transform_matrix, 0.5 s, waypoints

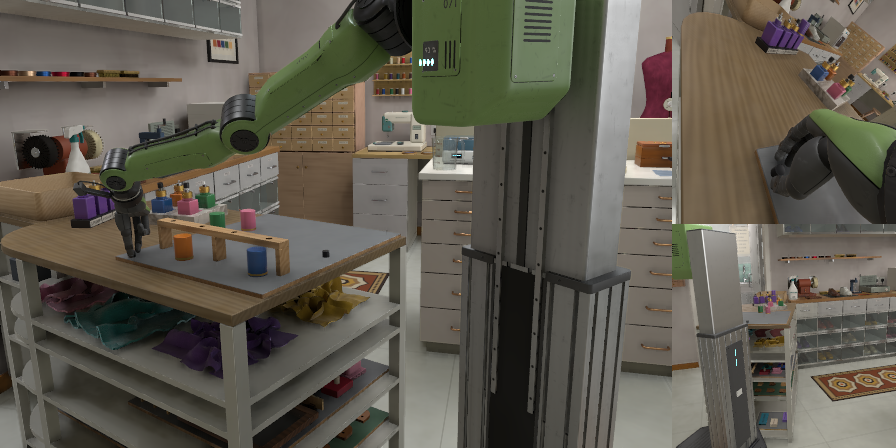R 407 -706 908, 0 0 -100, -42 -91 0, 20, tips 15 29 125, 24 64 126, 6 65 125, -10 40 66. Base. Camera 714 589 1260, -54 -81 -24, -83 56 -2
matrix: 0.906 -0.424 -0.004 0.407 -0.424 -0.906 0.003 -0.706 -0.005 -0.001 -1.000 0.908; gripper: 0.020; thumb: 0.015 0.029 0.125; index: 0.024 0.064 0.126; middle: 0.006 0.065 0.125; ring: -0.010 0.040 0.066
base: 0.000 0.000 0.000

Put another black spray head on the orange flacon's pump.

matrix: 0.906 -0.424 -0.003 0.407 -0.424 -0.906 0.004 -0.706 -0.004 -0.002 -1.000 0.908; gripper: 0.000; thumb: 0.015 0.033 0.124; index: 0.024 0.057 0.125; middle: 0.007 0.055 0.125
